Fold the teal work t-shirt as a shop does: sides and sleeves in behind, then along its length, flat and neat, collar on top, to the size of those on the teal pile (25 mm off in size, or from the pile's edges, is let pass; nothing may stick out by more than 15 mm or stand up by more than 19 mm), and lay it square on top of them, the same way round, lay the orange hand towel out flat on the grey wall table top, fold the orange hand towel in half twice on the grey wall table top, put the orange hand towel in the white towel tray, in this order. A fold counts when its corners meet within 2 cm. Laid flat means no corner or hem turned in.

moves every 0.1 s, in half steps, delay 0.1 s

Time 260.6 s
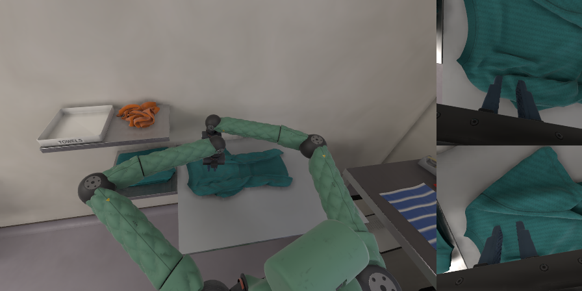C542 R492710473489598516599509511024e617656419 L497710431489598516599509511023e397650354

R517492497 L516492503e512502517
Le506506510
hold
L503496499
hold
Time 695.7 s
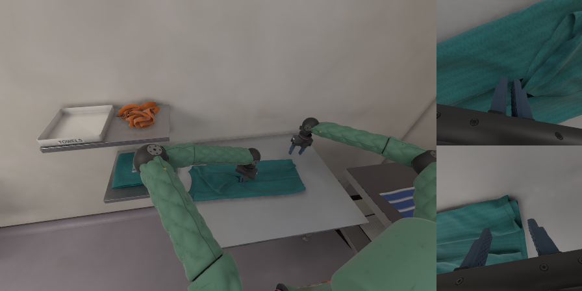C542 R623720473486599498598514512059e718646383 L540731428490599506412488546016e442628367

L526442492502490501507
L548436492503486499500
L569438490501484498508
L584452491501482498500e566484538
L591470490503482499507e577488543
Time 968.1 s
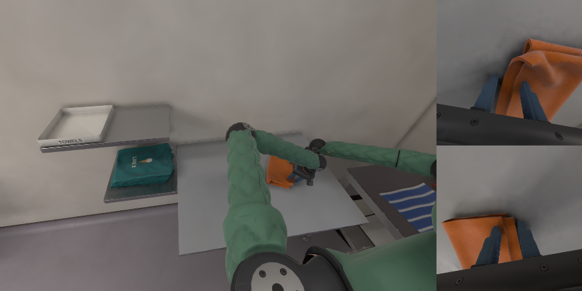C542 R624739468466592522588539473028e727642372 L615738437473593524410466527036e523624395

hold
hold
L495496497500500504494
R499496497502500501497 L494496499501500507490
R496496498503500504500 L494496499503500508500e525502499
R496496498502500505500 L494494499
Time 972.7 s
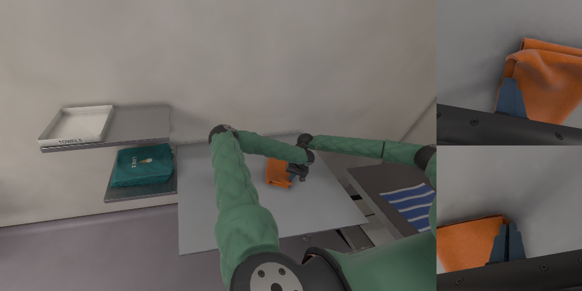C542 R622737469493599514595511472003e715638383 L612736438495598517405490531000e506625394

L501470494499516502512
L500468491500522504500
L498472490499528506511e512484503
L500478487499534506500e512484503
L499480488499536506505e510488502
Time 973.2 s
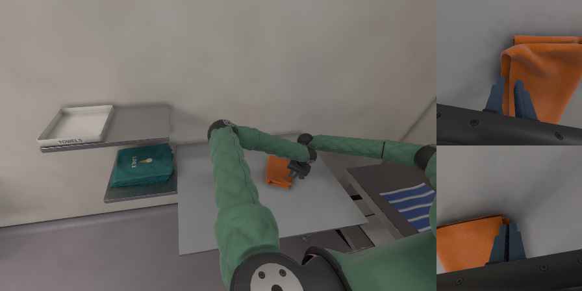C542 R622737469493599514595511472003e715637383 L613729436495598518415486551017e506619394

L498486486499536506500e510492502
L498486486499536506505
L499488484499536506500
L498486486499536506504
L497488483500536504500
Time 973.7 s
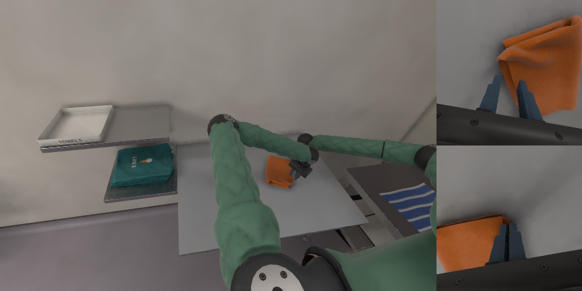C542 R622737469493599514595511472003e715638383 L612727433495598519437482576031e506614395

L497488483500538504504e510492502
L497492488501536507500
L497494488501536507500
L497496488499536506500
L496496489499536506504
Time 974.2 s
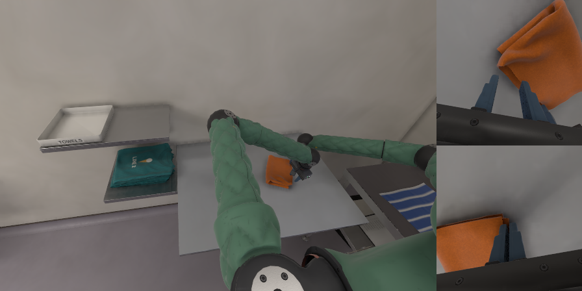C542 R622737469493599514595511472003e715638383 L612725430496598521467479592035e505610395

L495498491500536509500
L495498491500536509500e519494502
L496496489501536507500
L498496490501536507503
L495500491501536507500
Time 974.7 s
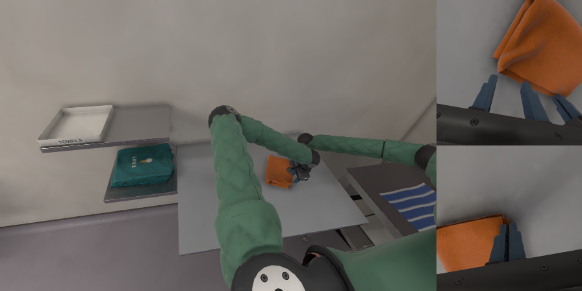C542 R622737469493599514595511472003e714637383 L611726428496597522501478597042e507606395

L496496494501534507500
L495498496499530506500
L496498494499526506500e513498502
L496498494500520504500
L498498495501514503503
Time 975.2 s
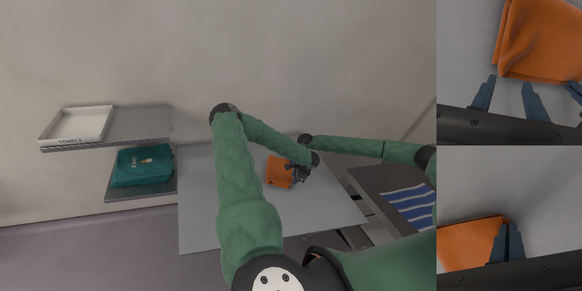C542 R622737469493599514595511472003e715637383 L611726427496597523527479594042e508603396

L497496496500508500500
hold
L498496499
hold
hold
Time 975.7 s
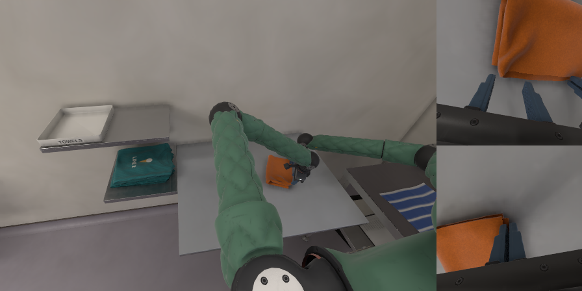C542 R622737469493599514595511472003e715637383 L611726427497597523530479593045e507602396

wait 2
L495500496497500501500
L491504496495498502497
L487510494489498504500
L487514494488498503500
L491522496488500503500
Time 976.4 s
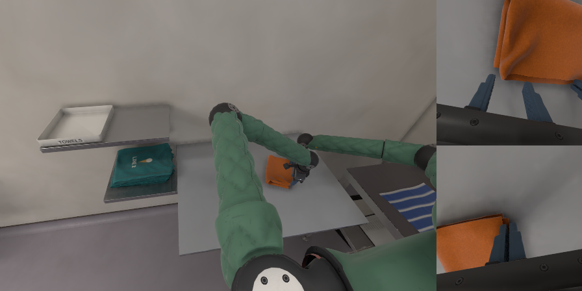C542 R622737469493599514595511472003e715637383 L609728426495598518530484594042e507605396

L494528495489500504500
L498526495
L499518497497498501500e515528501
L499514497497498501500e513522500
L496510498
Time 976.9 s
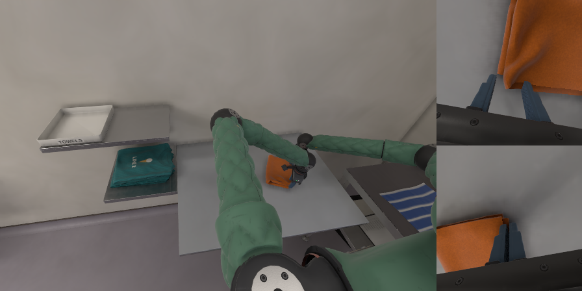C542 R622737469493599514595511472003e715638383 L609735426493599511529491595042e509610396

hold
hold
L499496497
L499496497500500500488
hold
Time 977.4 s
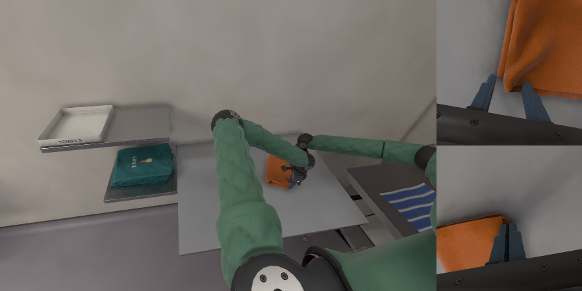C542 R622737469493599514595511472003e715638383 L608736426493599510529492595041e509610396

hold
hold
L499498497500500500490
hold
hold
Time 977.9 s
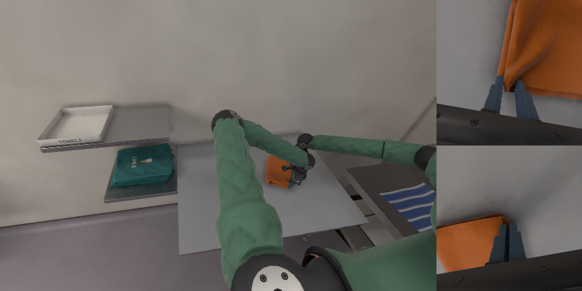C542 R622737469493599514595511472003e715638383 L608736426493599510529492595020e509610396

hold
L499496497500500500492
hold
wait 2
L498496499500500500494
L498496499500500500494
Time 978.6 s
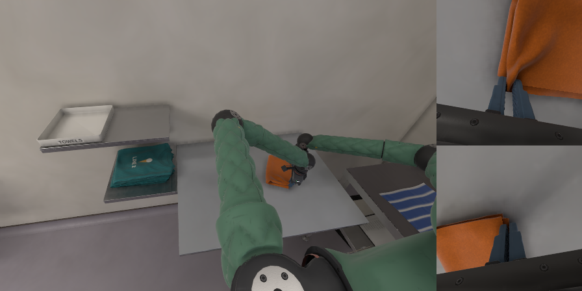C542 R622737469493599514595511472003e715638383 L608736426492599510529492595006e509610396

hold
L497498496
hold
L499498497501500498490
L499496497
hold
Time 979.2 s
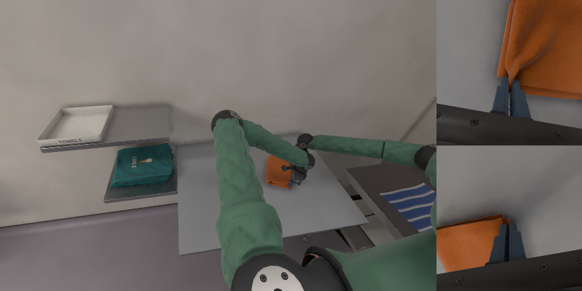C542 R622737469493599514595511472003e715638383 L608736426493599510529492595005e509611395

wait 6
R498494499 L499496497
R498492499 L497492496499500497500
R497488496 L497488496498500495500
R497486496 L496486498498500495500
R498482499 L496484498499500493500
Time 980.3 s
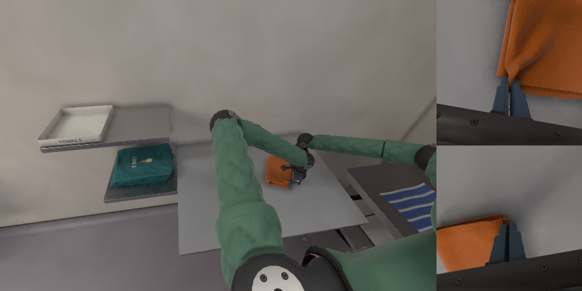C542 R621736469493599514595511472003e715637383 L608734426495599509529493595005e507610395

R498480499 L498480499500500491500
R499480497 L498482499498500490500
R499484497 L497484496
R501488498 L497488496498502495500
R499490497 L499490497
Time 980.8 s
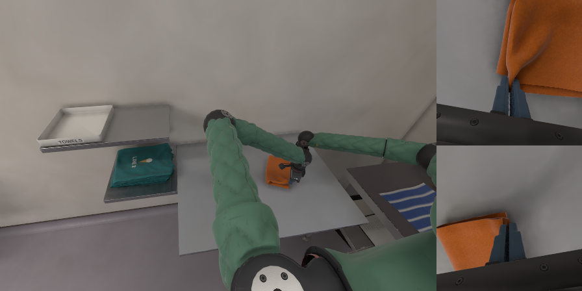C542 R621732469493599514595511472003e716635382 L608731426501600508529492596005e501610395

L499494497499500497500
L499496497
hold
hold
R498492499 L496492498501500498500
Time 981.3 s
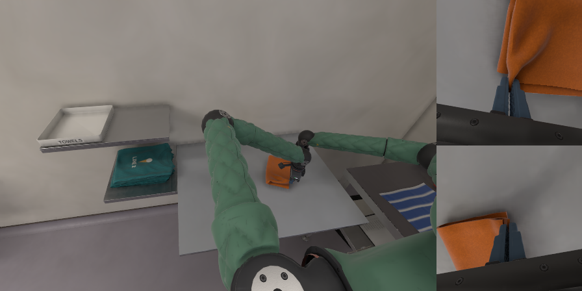C542 R622732469493599514595511472003e716635382 L608730426503600507529493595005e501610394

R496486498 L495488497500500496500
R495478497 L494482499497500492500e484504497
R492474498e486494511 L492478498497500488500
R489466499 L489474499496500485500
R486462502 L485472499496500485500
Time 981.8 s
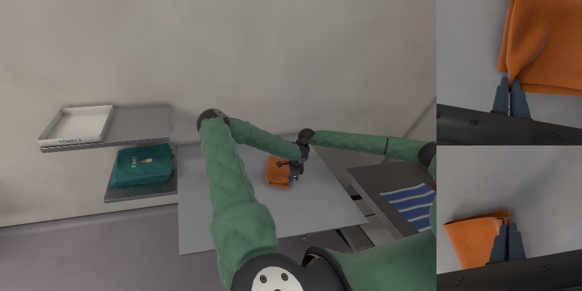C542 R620727469493599514595511472003e716632383 L606726427511599505528492596005e494609393

R484464501 L482472500495500482500
R484464501 L481470502495500482500
R481464502 L479472501495500482500
R479464501501500498500 L479474501496500485500
R477466502499500497500 L479474501496500485500
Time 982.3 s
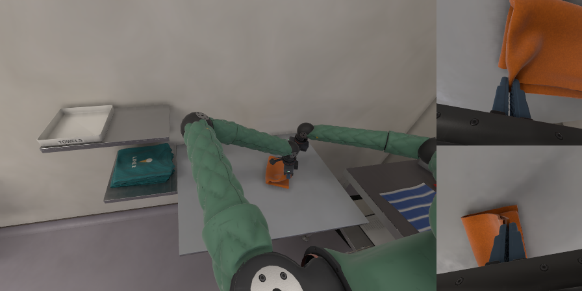C542 R616718470494599514595510472003e715629385 L602719427526597500527492596005e479611389

R477468502 L479474501496500485500
R474470503499500497500 L477476502495500487500
R474470503 L475478501497500488500
R471472504499500497500 L475480501496500485500
R469476505 L475482501496500485500e463528480
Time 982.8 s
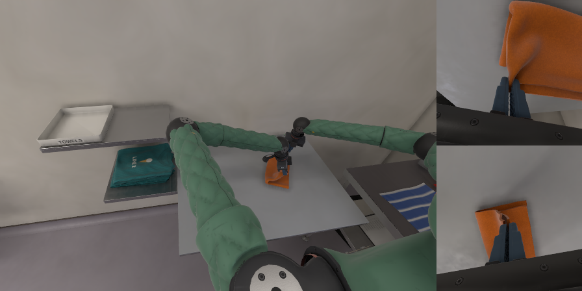C542 R610711472496599513595508471003e710627389 L596714429538593497526493596005e467614384

R467478504499500497500 L470486503495500487500e468524483
R469480505500500496500 L469486505497500488500e466530479
R466484506 L469488505497500488500e466538477
R463484507 L469490505497500488500e470534479
R466486506499502497500 L470492503497500488500e474532481
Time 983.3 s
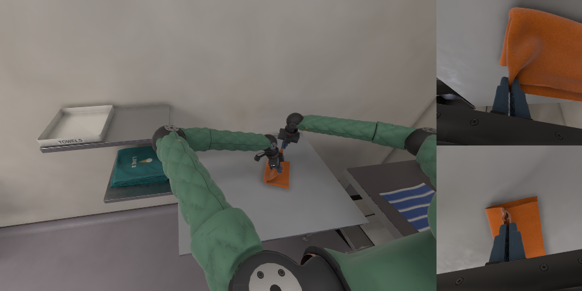C542 R601707474498599513596506471003e702625393 L588711431548587494526493596005e457618378

R466486506 L470492503497500488500e473536478
R468488507501500498500 L474492503496500489500e478534481
R474492503 L477494502497500492500e486528487
R481496502501500498500 L484496501499500493500
R488494503 L488496501
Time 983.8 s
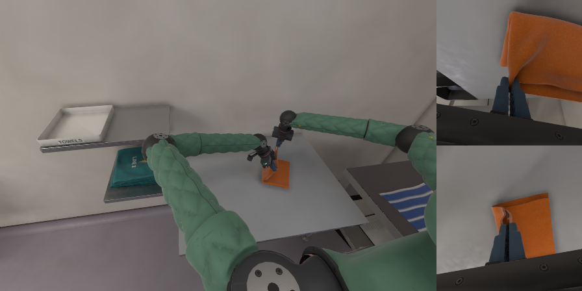C542 R594705476499599512596504471003e696625396 L582710432556583491525493597005e449623373

L494496499
hold
hold
hold
hold
